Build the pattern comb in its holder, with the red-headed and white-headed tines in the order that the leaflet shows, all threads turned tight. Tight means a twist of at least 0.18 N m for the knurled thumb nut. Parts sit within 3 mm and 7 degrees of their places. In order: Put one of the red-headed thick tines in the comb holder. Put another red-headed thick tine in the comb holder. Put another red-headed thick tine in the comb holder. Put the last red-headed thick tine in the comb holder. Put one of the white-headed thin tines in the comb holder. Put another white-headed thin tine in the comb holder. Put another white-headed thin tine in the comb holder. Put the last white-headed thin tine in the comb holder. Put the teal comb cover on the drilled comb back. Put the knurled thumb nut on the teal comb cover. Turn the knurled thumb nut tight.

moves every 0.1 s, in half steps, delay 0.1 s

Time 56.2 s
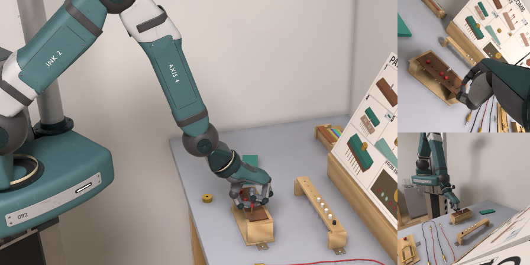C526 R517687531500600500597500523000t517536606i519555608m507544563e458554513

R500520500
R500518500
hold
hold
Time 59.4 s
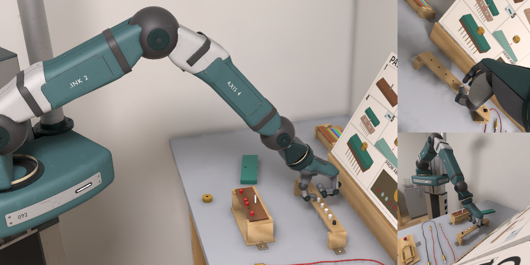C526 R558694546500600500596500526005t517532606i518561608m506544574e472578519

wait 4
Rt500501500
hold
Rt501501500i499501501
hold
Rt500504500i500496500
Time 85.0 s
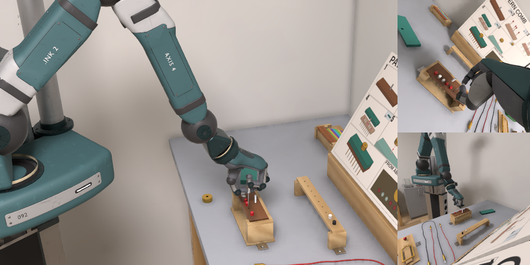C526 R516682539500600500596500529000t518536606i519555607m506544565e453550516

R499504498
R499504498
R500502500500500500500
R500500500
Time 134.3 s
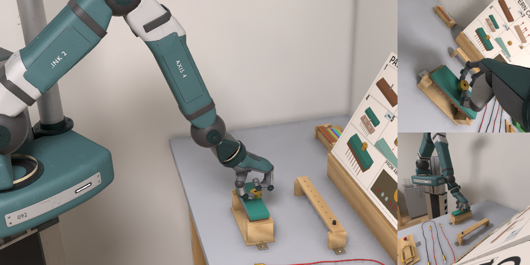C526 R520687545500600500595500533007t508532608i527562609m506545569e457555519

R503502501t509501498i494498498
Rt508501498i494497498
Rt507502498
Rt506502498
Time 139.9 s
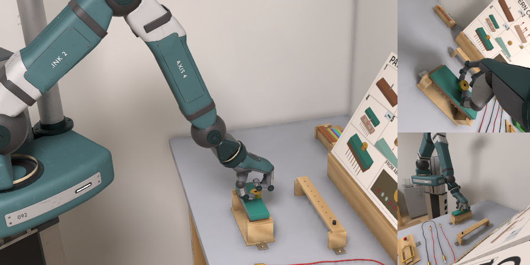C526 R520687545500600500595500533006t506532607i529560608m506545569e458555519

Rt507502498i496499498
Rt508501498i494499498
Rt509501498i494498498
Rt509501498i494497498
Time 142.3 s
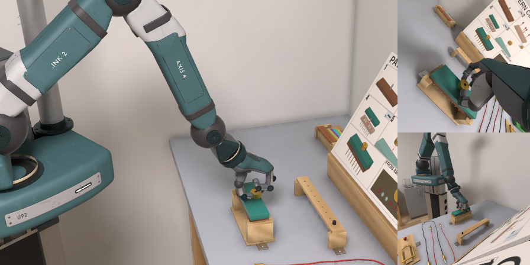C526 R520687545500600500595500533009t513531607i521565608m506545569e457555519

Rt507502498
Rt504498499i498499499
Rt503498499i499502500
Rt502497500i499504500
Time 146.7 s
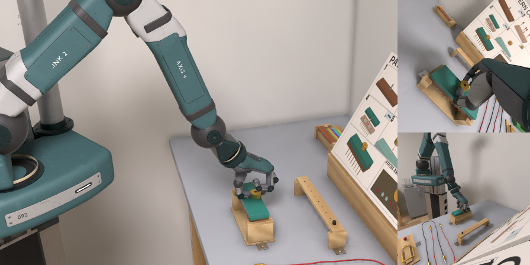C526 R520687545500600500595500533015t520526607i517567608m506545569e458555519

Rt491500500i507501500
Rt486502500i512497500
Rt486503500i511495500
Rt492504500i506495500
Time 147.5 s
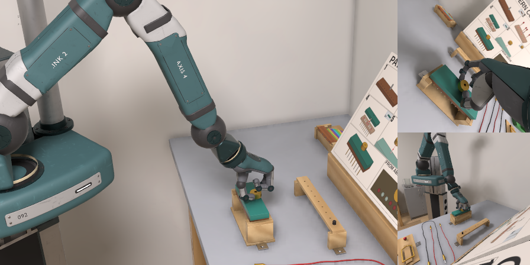C526 R520687545500600500595500533005t505532607i529560608m506545569e458555519

Rt505503499i497498499
Rt506502499i496498499
Rt507501499i495499499
Rt508501498i494498498
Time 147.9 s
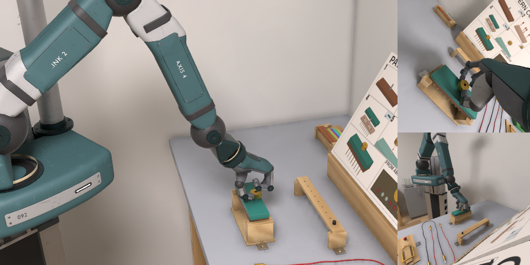C526 R520687545500600500595500533007t508532608i527563609m506545569e458555519

Rt508501498i493497498
Rt508501498i493496498
Rt507502498
hold
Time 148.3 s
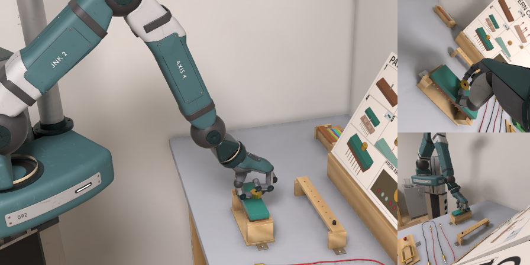C526 R520687545500600500595500533010t517530607i518565609m506545569e458555519

Rt503498499i500501499
Rt502496499i499504499
Rt500497499i500504499
Rt494498500i505502500
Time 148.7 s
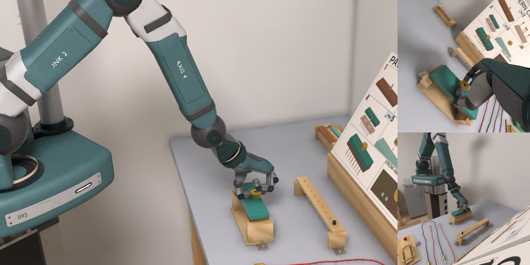C526 R520687545500600500595500533016t519526606i517568608m506545569e458555520

Rt488501500i511499500
Rt486503500i513496500
Rt490504500i509495500
Rt496505500i502494500
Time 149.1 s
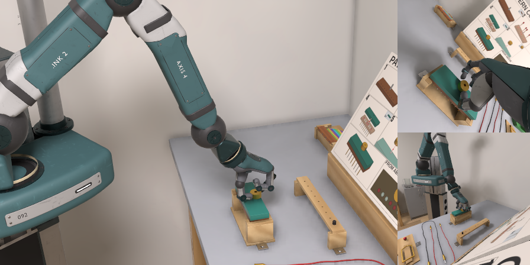C526 R520687545500600500595500533012t505528606i531565608m506545569e458555519

Rt502506500i498493499
Rt504507499i496493498
Rt504504500i497496499
Rt504503499
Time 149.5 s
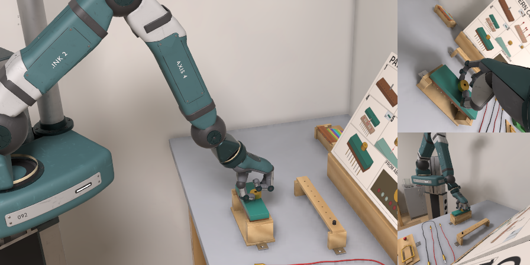C526 R520687545500600500595500533005t506532607i529560608m506545569e458555519

Rt505502499i496498499
Rt506502499i495499499
Rt508501498i494499498
Rt509501498i494498498
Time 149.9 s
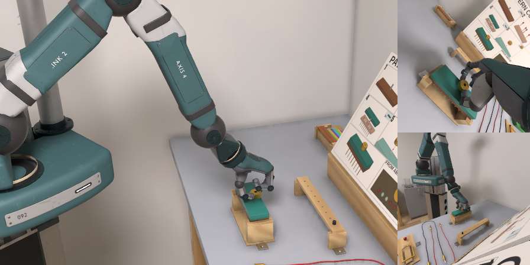C526 R520687545500600500595500533008t510531607i524564609m506545569e458555519

Rt509501498i494497498
Rt508501498
Rt506502498
Rt504498499i499500499
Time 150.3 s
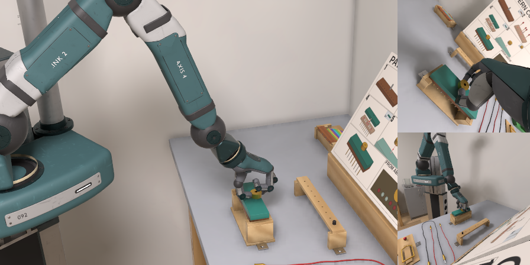C526 R520687545500600500595500533011t517529607i518565608m506545569e458555519

Rt503497499i499503499
Rt501497500i499504500
Rt496498500i502503500
Rt490500500i508500500
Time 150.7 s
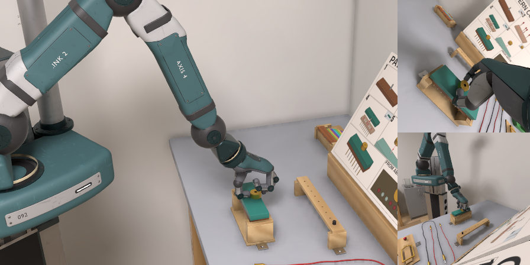C526 R520687545500600500595500533016t517526607i519569608m506545569e458555519

Rt486502500i513496500
Rt487503500i511495500
Rt493504500i505495500
Rt500506499i500494499
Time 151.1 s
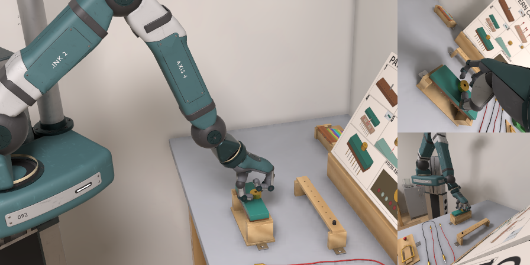C526 R520687545500600500595500533011t504529607i531564608m506545569e458555519

Rt504507499i497493499
Rt505505500i497495499
R500500500i497497499
Rt505503499i497498499
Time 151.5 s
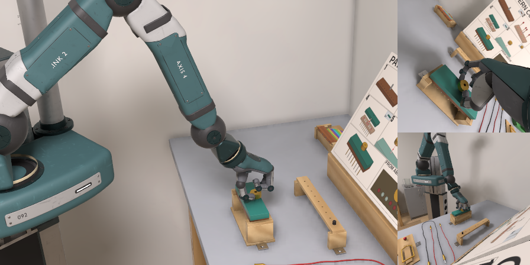C526 R520687545500600500595500533006t506532607i529560608m506545569e458555519

Rt506502498i496499498
Rt508501498i495499498
Rt508501498i493498498
Rt508501498i493497498
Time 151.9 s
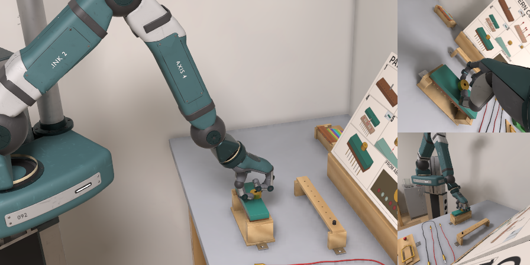C526 R520687545500600500595500533009t511531607i524564608m506545569e458555519

Rt508502498i494496498
Rt507502498
Rt504498499i498499499
Rt502497499i499502499
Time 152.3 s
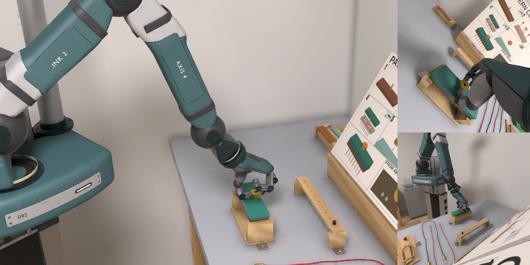C526 R520687545500600500595500533011t518529607i517565608m506545569e458555519

Rt502497500i500504500
Rt499498500i501503500
Rt493499500i506501500
Rt487501500i511498500
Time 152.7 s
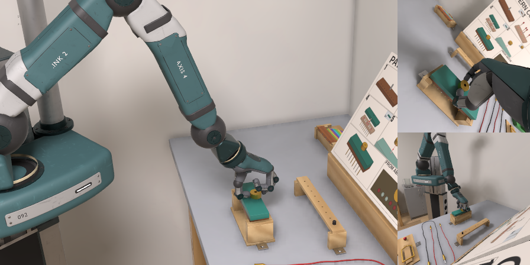C526 R520687545500600500595500533016t517526607i519568608m506545569e458555519

R500500500t486503500i512496500
Rt491504500i508495500
Rt498505500i502494500
Rt503506499i498493499
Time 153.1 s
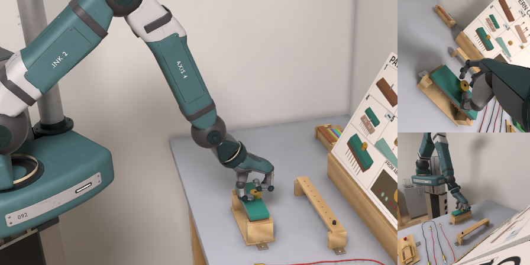C526 R520687545500600500595500533009t504530607i531563608m506545569e458555519

Rt504507499i496494498
Rt504504499i497496499
Rt504503499i497498499
Rt505502499i496498499
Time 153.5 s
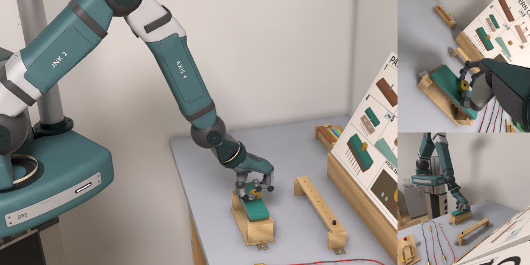C526 R520687545500600500595500533006t506532607i529560608m506545569e458555519

Rt507502499i495499499
Rt508501498i494499498
Rt509501498i494498498
Rt508501498i494496498
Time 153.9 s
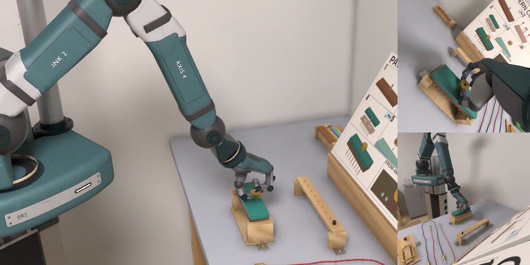C526 R520687545500600500595500533009t514531607i522565609m506545569e458555519

Rt507502498
Ri498495498
Rt503498499i499500499
Rt502497499i499504499
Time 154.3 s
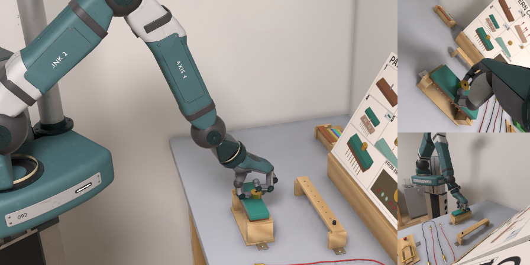C526 R520687545500600500595500533012t518528607i518565609m506545569e458555519

Rt501497499
Rt496498500i504503500
Rt489500500i509499500
Rt486502500i513496500
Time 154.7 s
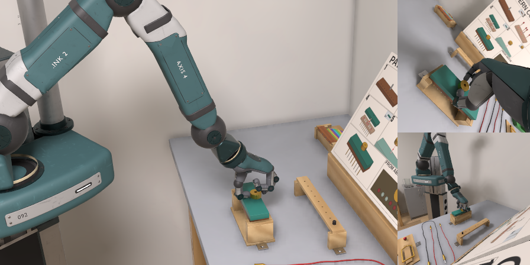C526 R520687545500600500595500533016t515526607i522569608m506545569e458555519

Rt488504500i509495500
Rt495505500i504495500
Rt501506500i499494499
Rt504507499i497493498
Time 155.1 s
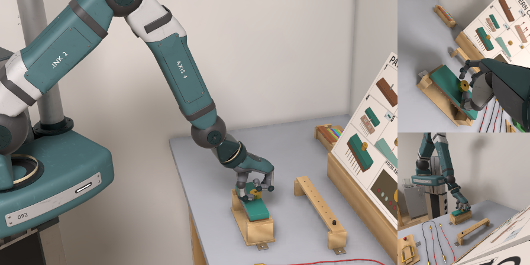C526 R520687545500600500595500533008t504531607i530562608m506545569e458555519

Rt504505500i497495499
Rt504503499i497497499
Rt505502499i496498499
Rt507502499i496499499
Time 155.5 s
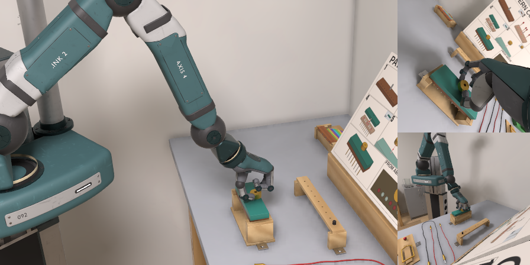C526 R520687545500600500595500533006t507532607i528561608m506545569e458555519

Rt508501498i495499498
Rt508501498i494498498
Rt508501498i493497498
Rt508502498
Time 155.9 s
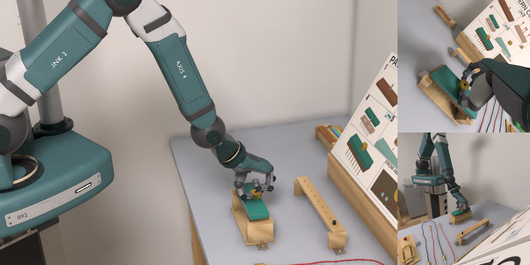C526 R520687545500600500595500533010t515530608i520565609m506545569e458555519

Ri497495498
Rt504498499i499500499
Rt503497499i499503499
Rt502497500i499504500
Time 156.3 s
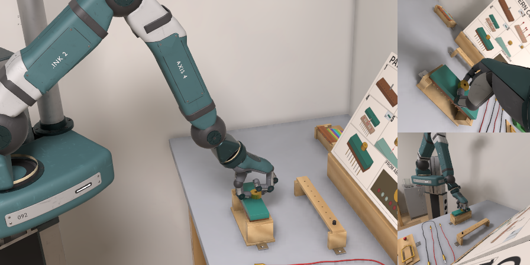C526 R520687545500600500595500533014t519527607i517567608m506545569e458555520

Rt498498500i502503500
Rt491500500i507501500
Rt486502500i512497500
Rt486503500i511495500
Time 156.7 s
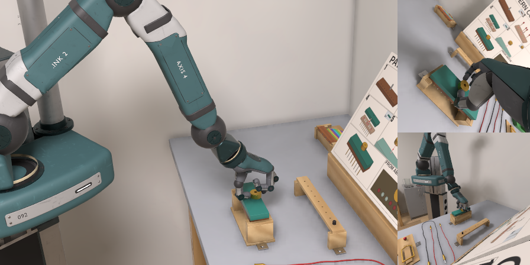C526 R520687545500600500595500533015t511526607i525568608m506545569e458555520

Rt492504500i506495500
Rt499505499i501494499
Rt504507499i498493499
Ri497494499
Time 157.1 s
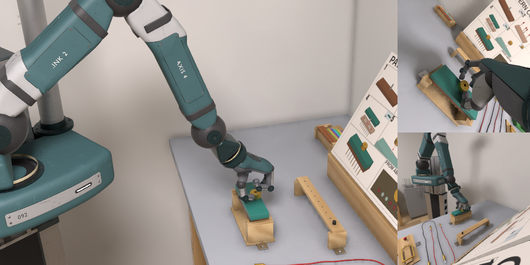C526 R520687545500600500595500533006t505531607i530560607m506545569e458555519

R500500500t504504499i497497499
Rt505503499i497498499
Rt506502499i496499499
Rt507501499i495499499
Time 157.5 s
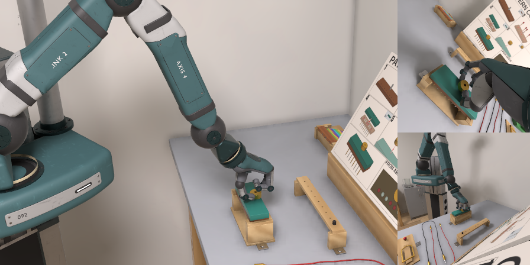C526 R520687545500600500595500533006t507532607i528561608m506545569e458555519

Rt508501498i494498498
Rt509501498i494497498
Rt509501498i494496498
Rt507502498
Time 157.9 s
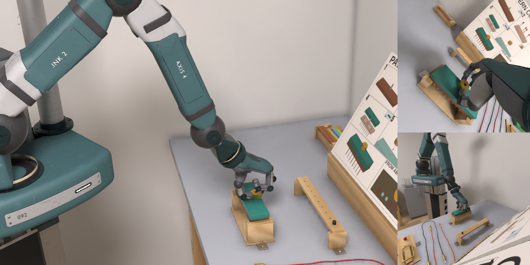C526 R520687545500600500595500533010t516530608i519565609m506545569e458555519

Rt505502498i498495498
Rt503498499i499501499
Rt502496499i499504499
Rt499497500i500504500
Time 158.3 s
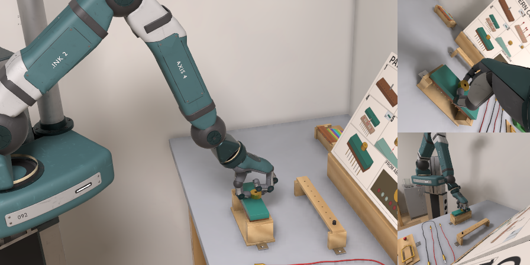C526 R520687545500600500595500533014t520527607i518566608m506545569e458555520

Rt494499500i505502500
Rt488501500i511499500
Rt486503500i513496500
Rt489504500i508495500
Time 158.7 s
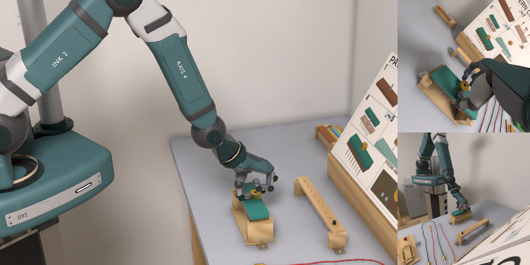C526 R520687545500600500595500533014t508527607i528567608m506545569e458555520

Rt496505500i502494500
Rt502506500i498493499
Rt504506499i497493498
Rt504504499i497496499
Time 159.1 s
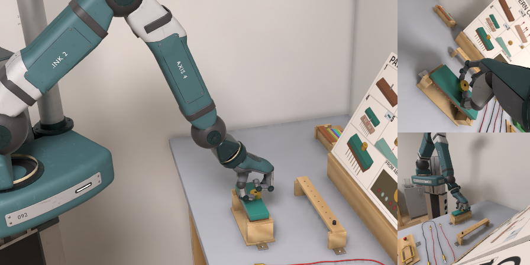C526 R520687545500600500595500533005t505532607i529559608m506545569e458555519

Rt504503499
Rt505502499i496499499
Rt507502499i495499499
Rt508501498i494499498
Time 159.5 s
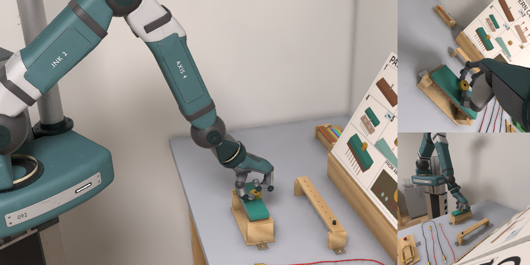C526 R520687545500600500595500533007t507532608i527562609m506545569e458555519

Rt509501498i494498498
Rt508501498i494497498
Rt507502498i495496498
Rt506502498
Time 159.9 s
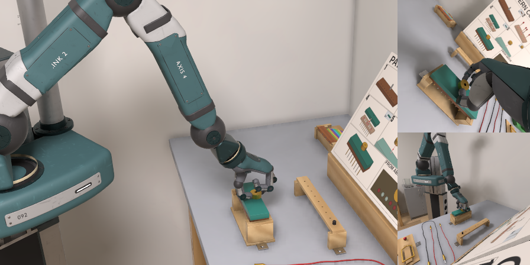C526 R520687545500600500595500533010t516530608i519565609m506545569e458555519

Rt504498499i499500499
Rt503497499i500503499
Rt501497500i499504500
Rt497498500i503503500
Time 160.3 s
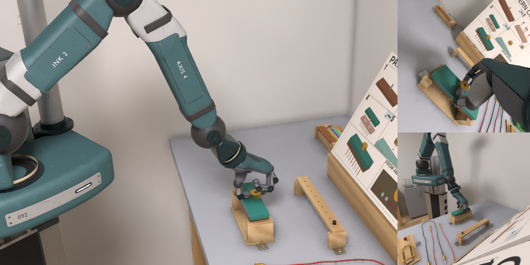C526 R520687545500600500595500533015t519526607i517568608m506545569e458555520

Rt490500500i508500500
Rt486502500i513497500
Rt487503500i511495500
Rt493504500i505495500
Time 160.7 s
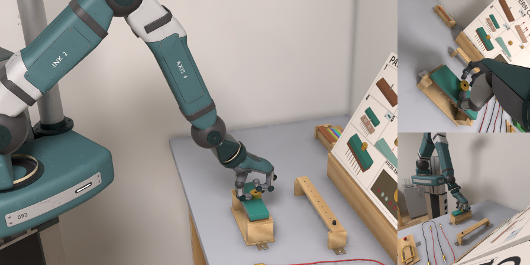C526 R520687545500600500595500533013t506527607i530566608m506545569e458555520

Rt500506499i500494499
Rt504507499i497493499
Rt505505499i497495499
Ri497497499
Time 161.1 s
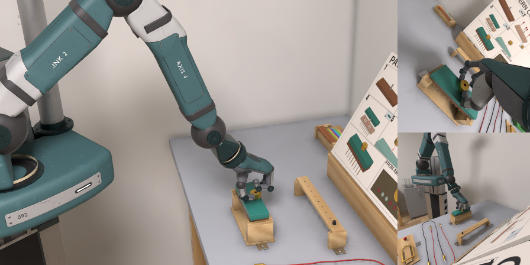C526 R520687545500600500595500533005t505532607i529560608m506545569e458555519

Rt505503499i497498499
Rt506502499i496499499
Rt507501499i494499499
Rt508501498i493498498
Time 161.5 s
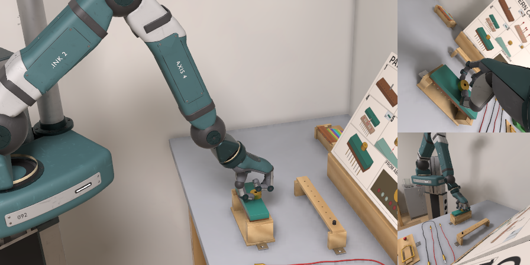C526 R520687545500600500595500533008t510531608i525564609m506545569e458555519

R503502501t509501498i494497498
Rt508501498i495496498
Rt507502498
Rt504498499i498499499
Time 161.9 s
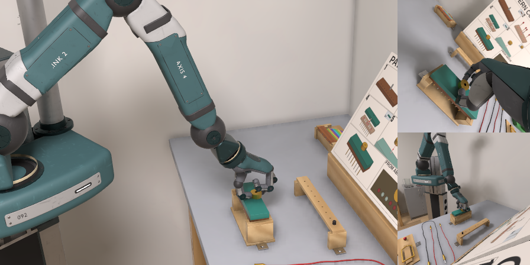C526 R520687545500600500595500533011t517529607i518565609m506545569e458555519

Rt503498499i499502499
Rt502497499i499504499
Rt499497500i501503500
Rt492499500i506501500
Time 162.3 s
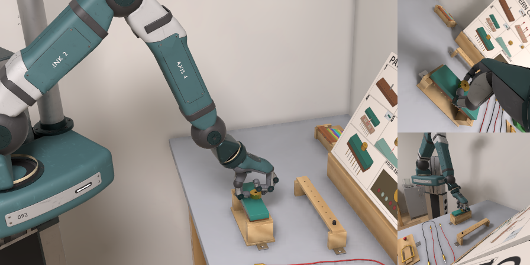C526 R520688545500600500595500533016t519525607i518568608m506545569e458556520

Rt487501500i512498500
Rt485503500i512496500
Rt491504500i507495500
Rt497505500i501494499
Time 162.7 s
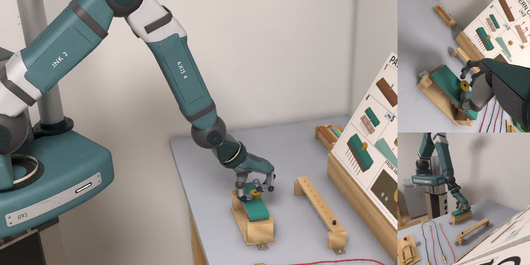C526 R520688545500600500595500533011t504529607i531564608m506545569e458556520

Rt503507500i498493499
Rt504507499i496494499
Rt504504499
Rt505503499i497498499
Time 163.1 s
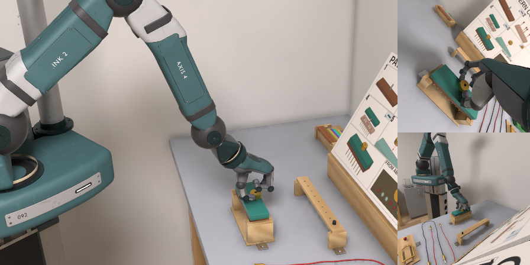C526 R520688545500600500595500533005t505532607i529560608m506545569e458556520

Rt506502499i497498499
Rt507502499i495499499
Rt508501498i494499498
Rt509501498i494498498
